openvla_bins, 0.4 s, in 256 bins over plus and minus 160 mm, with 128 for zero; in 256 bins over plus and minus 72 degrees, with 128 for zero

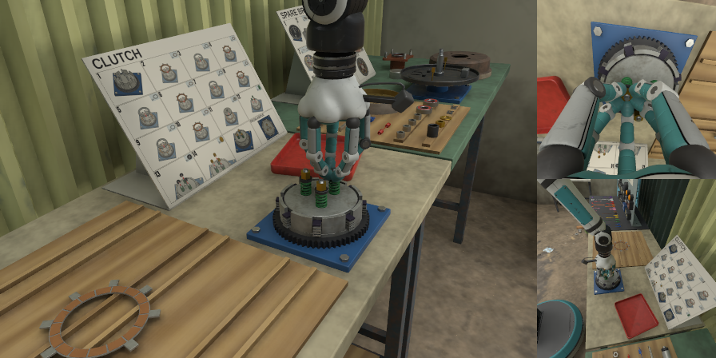R 101 -16 677, 5 89 46, -98 12 -12, 8, tips 0 -14 146, 14 0 147, 6 10 146, -5 9 145, -12 2 146. Camera 398, -6 -89 -45

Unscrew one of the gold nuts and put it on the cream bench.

128 128 128 124 57 92 0 128 128 128 128 128 128 128 128 128 128 129 129 128 125 128
